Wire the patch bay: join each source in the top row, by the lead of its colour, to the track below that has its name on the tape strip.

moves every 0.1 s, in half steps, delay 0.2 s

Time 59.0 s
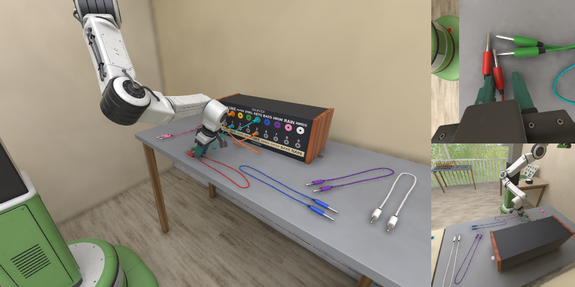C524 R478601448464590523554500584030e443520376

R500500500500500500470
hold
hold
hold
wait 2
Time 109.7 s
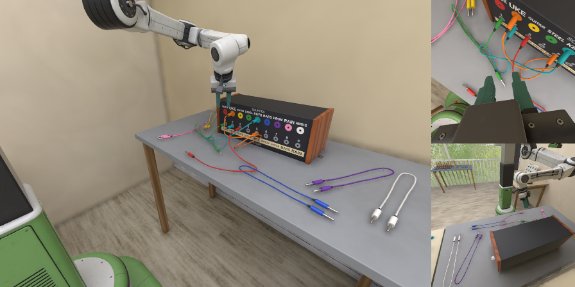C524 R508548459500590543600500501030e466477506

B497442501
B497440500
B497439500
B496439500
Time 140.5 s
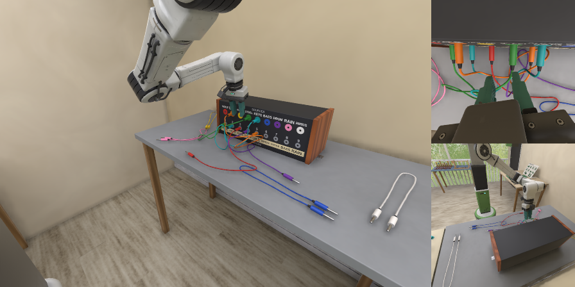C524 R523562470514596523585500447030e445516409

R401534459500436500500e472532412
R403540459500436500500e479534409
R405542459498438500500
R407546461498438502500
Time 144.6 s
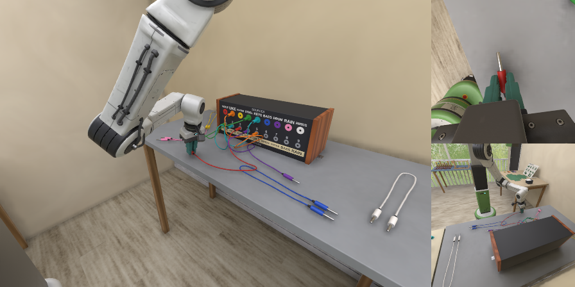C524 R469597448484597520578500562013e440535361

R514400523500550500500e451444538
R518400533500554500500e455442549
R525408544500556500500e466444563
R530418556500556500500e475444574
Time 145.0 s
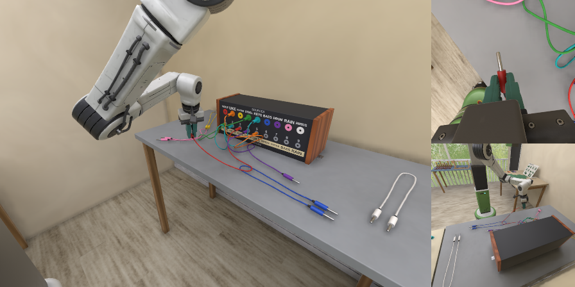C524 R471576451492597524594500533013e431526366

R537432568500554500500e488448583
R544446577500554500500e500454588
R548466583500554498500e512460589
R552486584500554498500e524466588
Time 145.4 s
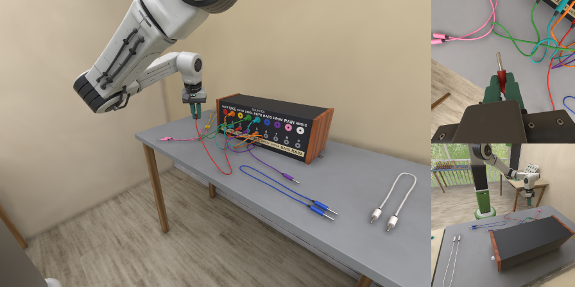C524 R478560464502597525600500493013e426514382

R556508582502554500500
R558528578502554500500
R553544568502550500500
R546550555502542500500
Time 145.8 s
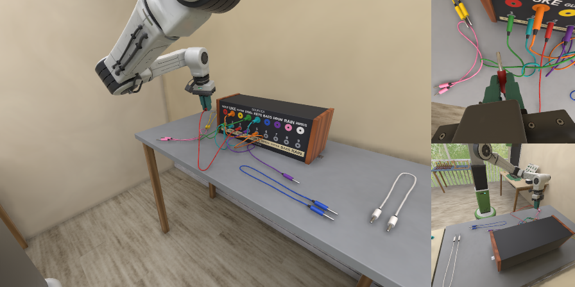C524 R489558481512597522589499455013e431507401

R535546540502530500500
R522534524500516500500
R511520511500508500500
R504508504
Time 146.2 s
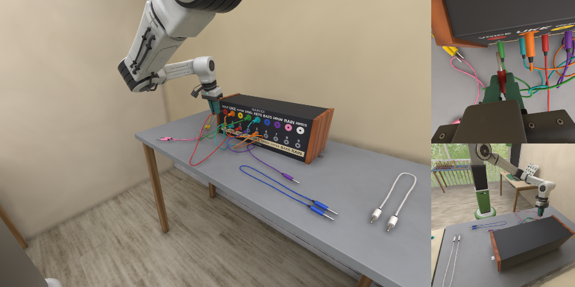C524 R498567492517597519575499433013e441507412

hold
hold
R502500504
R507500510500500502500
R511500511
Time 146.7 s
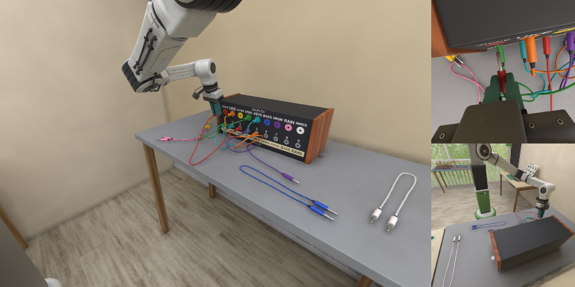C524 R499569493518597518572499431013e443508414

R511500511
R511498511e509490515
R511498511
R511498513
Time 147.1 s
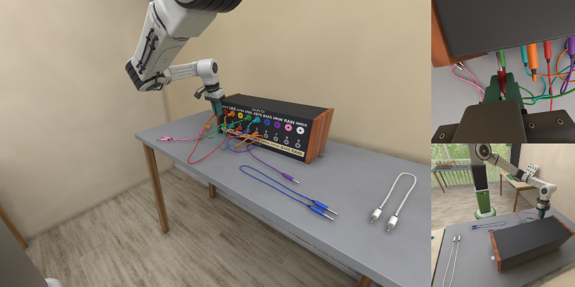C524 R501569495517597518572500431013e445508416

R515500517
R518500521
R522500522
R522500524
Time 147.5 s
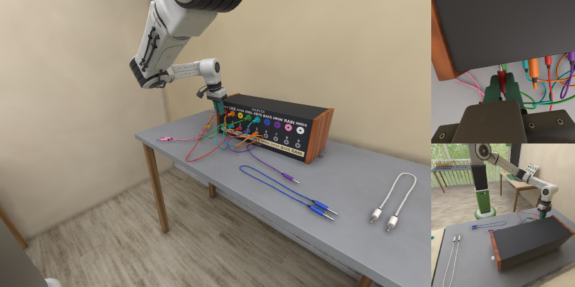C524 R504569498517597517572500431013e447506419

R524500524
R517500519
hold
R507498510
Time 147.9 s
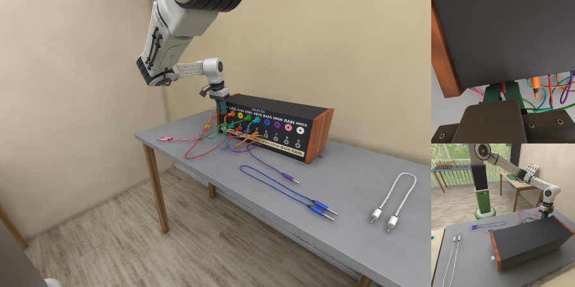C524 R506569501516597516572499431013e452505423

R500498502
R500498500
hold
hold
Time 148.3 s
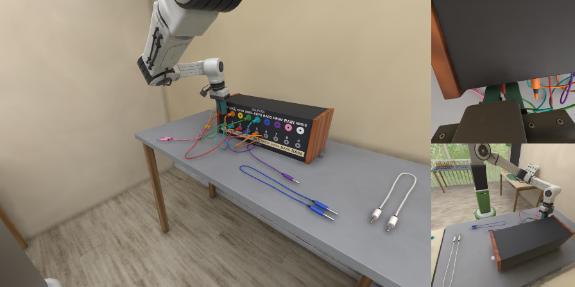C524 R507570501516597516572500431013e451505423

R502498502502500498517
hold
hold
hold
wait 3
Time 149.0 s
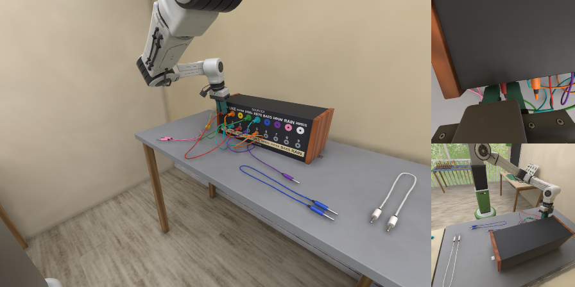C524 R507570501516597517572500431015e451506422

hold
Re502508496
Re511528489
Re521544484
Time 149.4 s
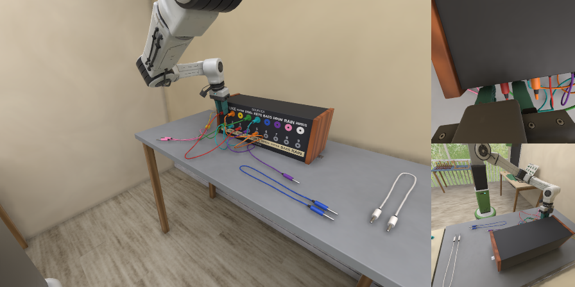C524 R507569501517597518572500431030e451506422

Re527548482
R500498500e529546482
Re533544484
Re535542483
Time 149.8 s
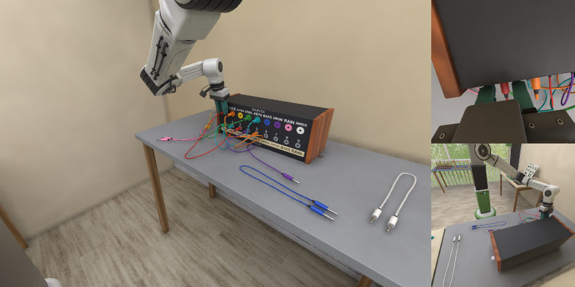C524 R507569501517597518572500431030e455513419

Re537540485
Re537538487
Re537534487
Re539530489
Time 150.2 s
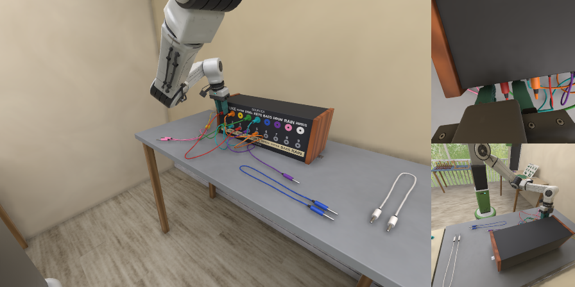C524 R507569501517597518572500431030e462522416

Re541528489
Re541526491
Re539524491
Re540520493
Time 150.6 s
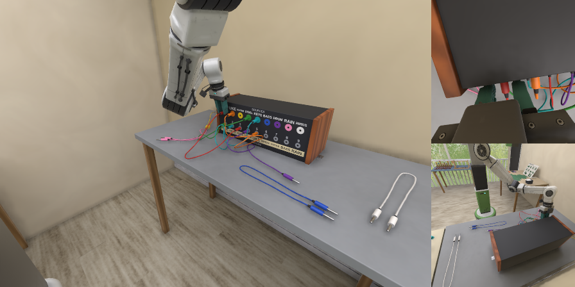C524 R507569501517597518572500431030e470529414

Re542518493
Re542516493
Re540514495
Re540512495
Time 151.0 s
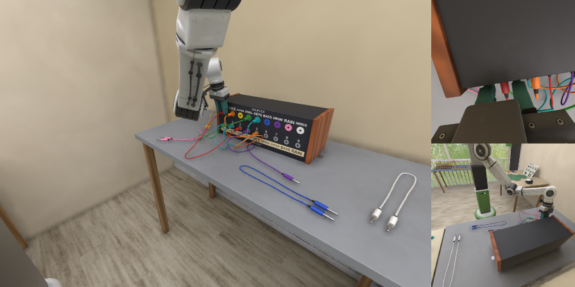C524 R507569501517597518572500431030e478533412

Re540510495
Re538508497
Re538508497
Re538506497
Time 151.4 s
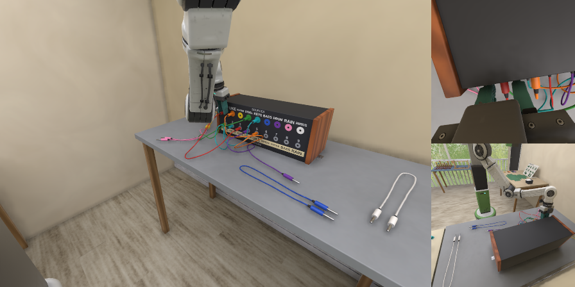C524 R507569501517597518572500431030e487536411

Re540504499
Re540502499
R500498498e536502499
R500490494500496500500e524502496
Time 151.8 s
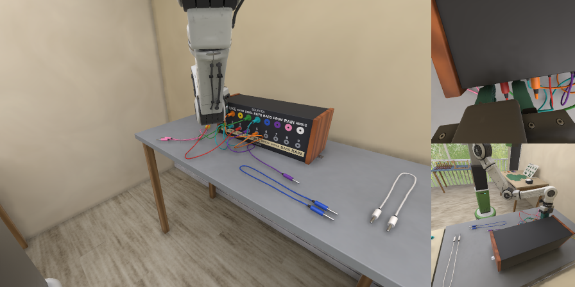C524 R507569501517597518572500431030e495537410

R501482484500492500500
R506468470500480500500
R512460451502466498500
R523456434504450498500
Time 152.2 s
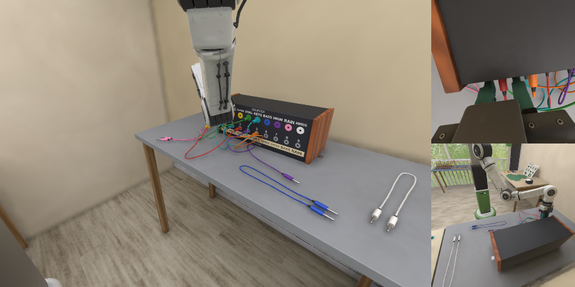C524 R507568500517597518573500432030e500538409

R528462422504436498500
R536470415504428498500
R538478417504428498500e529530434
R532486438502444500500e542518449
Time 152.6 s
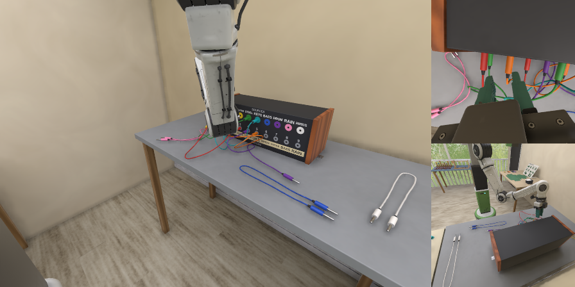C524 R511559487511596525592500461030e504544399

R523492460500464500500e552506464
R516498471500476500500e552502472
R514498473500478500500e546502473
R514498473500478500500e540502475
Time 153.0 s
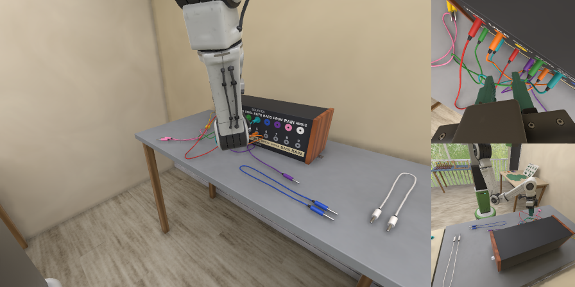C524 R517556474500595530600500501030e511549387

R514496475500478500500e536500475
R518498469502472502500e536500469
R525498458502462502500e543500457
R532498446502454502500e550498448
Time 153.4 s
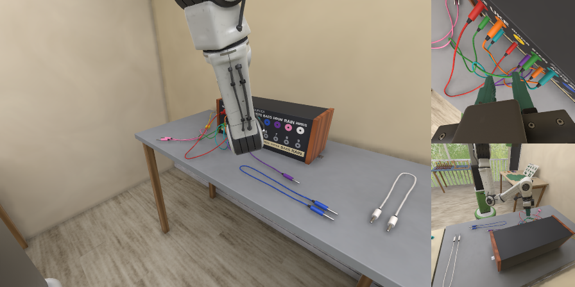C524 R520555468495595530599499517030e520549382

R538498437502448502500e554494442
R545500431502440502500e560488436
R551502422502432502500e565482431
R556504416502428504500e569476427
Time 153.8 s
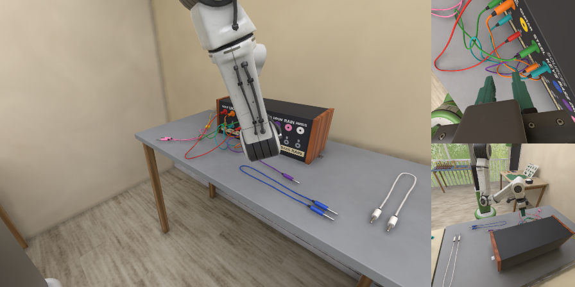C524 R525555459487595529590500543030e530549371

R558504412502424504500e573468427
R562506411500424504500e575458428
R564508411500424504500e579448430
R566510413500422506500e593426427
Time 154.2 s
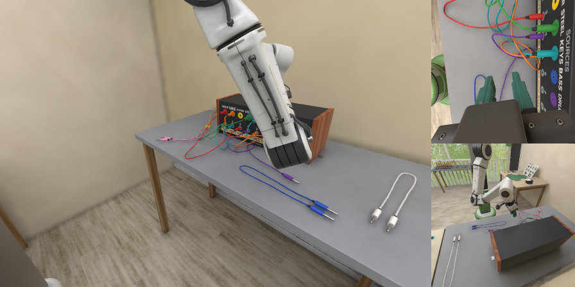C524 R537556441470594519553499585030e543544356

R568512415500422506500e603404426
R568512415498424504500e602386435
R568514415498426504500e592378445
R570516415498430504500e579376456
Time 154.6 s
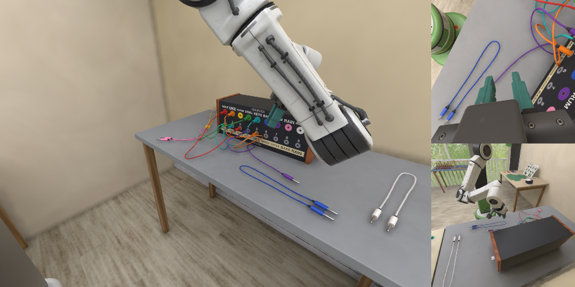C524 R550558422461592500500500600030e562530341

R572518417498436504500e564378465
R574520420498450504500e550384468
R574522420500466502500e528412466
R575524422500482500500e505452458
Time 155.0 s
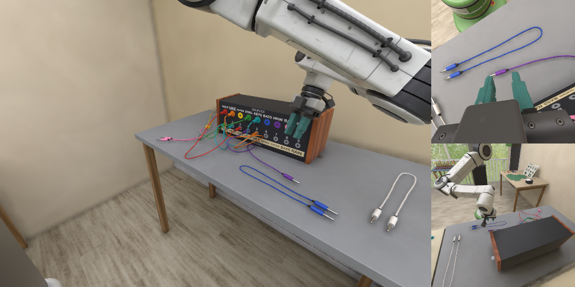C524 R564562404464591479451500587030e578504331

R573526423
R575528424
R575530424
R573532427
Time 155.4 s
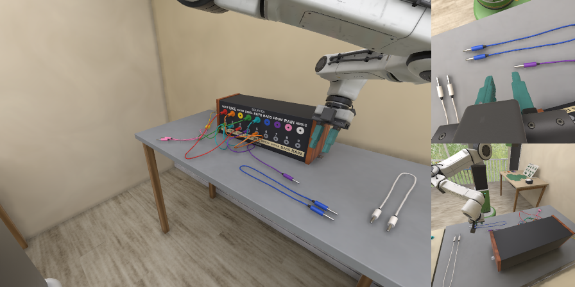C524 R578567390467590473438500578030e581492322

R571536427
R571540429e493498484
R567542431
R560540440
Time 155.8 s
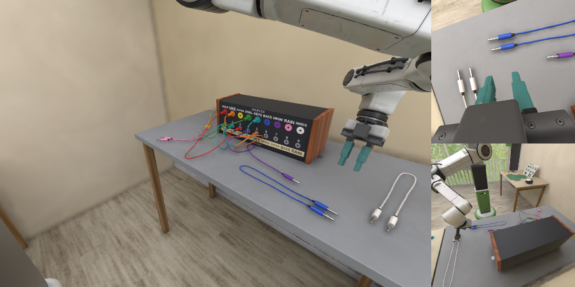C524 R594573374466590474438500578030e578492316

R549538450
R534530467
R519520481
R507510491
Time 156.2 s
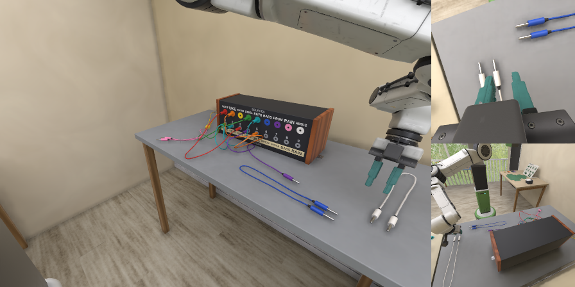C524 R608583359466590474438500578030e577494315

hold
hold
hold
hold
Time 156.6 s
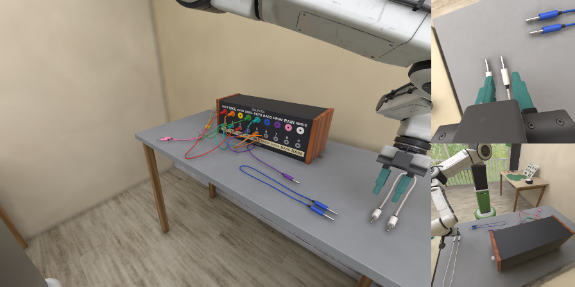C524 R611586356467590474438500578030e577495316

R498510500500498500500
R498524500
R498544500500496500500
R498554500
R498552500
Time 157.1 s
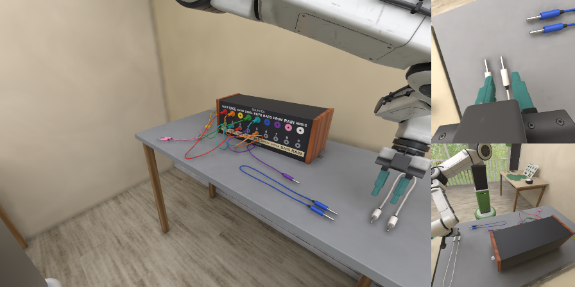C524 R611588356467590473437500578030e577496317

R500540500
R500528500
R500516500
hold
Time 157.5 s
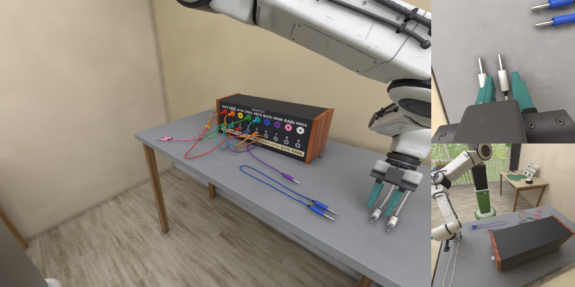C524 R610598356467590473436500577030e576502321

hold
R500500500
hold
hold
R500498500500500500470
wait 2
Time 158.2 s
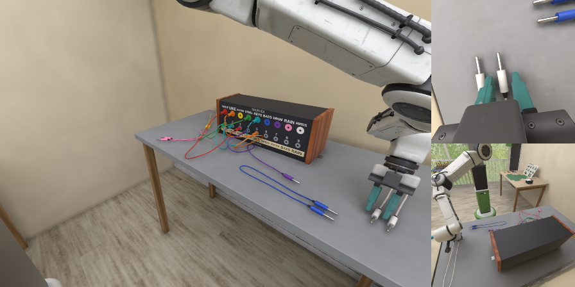C524 R610601357467591473436500577030e575504322

hold
hold
hold
R498494500
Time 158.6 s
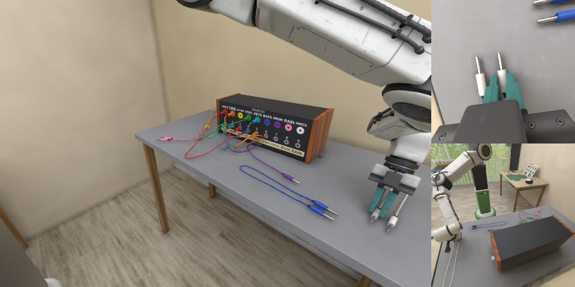C524 R610601357467591473436500577013e575504322

R498482500500502500500e503484490
R494462504500512500500
R487438513500526500500
R476422524502542500500
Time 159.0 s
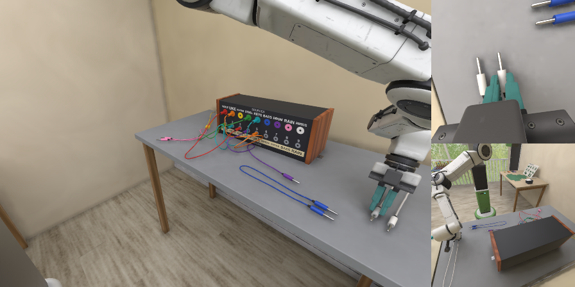C524 R610598357467591473437500578012e576502321

R464412535500556500500
R451414548500568500500e485476453
R440426560500572502500
R433440569502574502500
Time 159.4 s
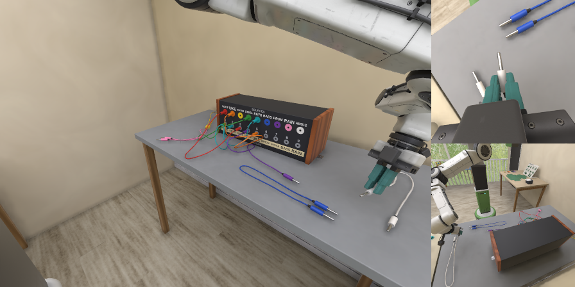C524 R604582363461591486466501594012e574497313

R427452577502574502500
R424464582500574500500
R422474584500574500500e462532475
R420482584500574502500e461540481
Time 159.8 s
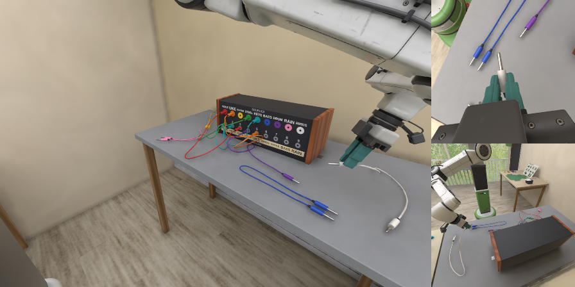C524 R590570377459591508519500598012e568497303

R422488584500574502500
R424494586500574500500
R426496586500574500500
R426500584500576500500
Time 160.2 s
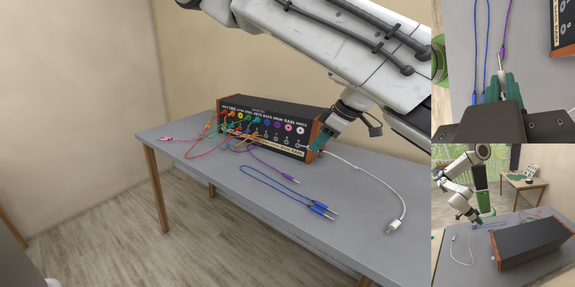C524 R574567395469591527566500575012e560506300

R428504583500576500500
R430508585500574500500e437602565
R434512587500574500500
R440518589500574500500
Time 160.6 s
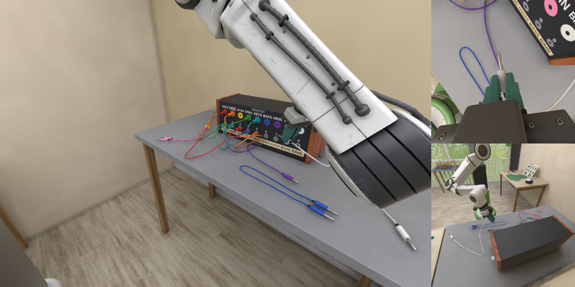C524 R560567411485591538593500537012e550522305

R446524588500574498500
R454534588500574498500e414578614
R466544585500574500500e404568617
R482552578500568500500
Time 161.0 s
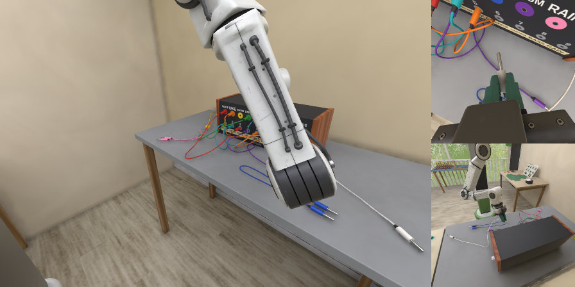C524 R546571431509591540597500478012e536543325

R497554566500556498500e432528589
R508548550500542498500e456514563
R512536531500526498500
R511522513500512500500
